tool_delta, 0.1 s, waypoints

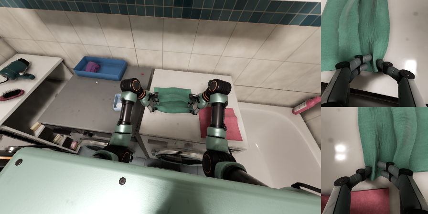R 186 613 380, -32 94 12, 9 -10 99, 17, tips 0 -16 144, 12 15 146, -12 21 146. L -28 613 399, 48 87 9, -6 14 -99, 15, tips 0 14 144, 12 -14 145, -12 -22 146. Base. Head 9 57. Camera 1482, 0 84 54, 100 0 0

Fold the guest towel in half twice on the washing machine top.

R499500504499500500483t500522490i500481492m500478493 L499501503502500501485t500479491i500517494m500521494 B500499500 E499500
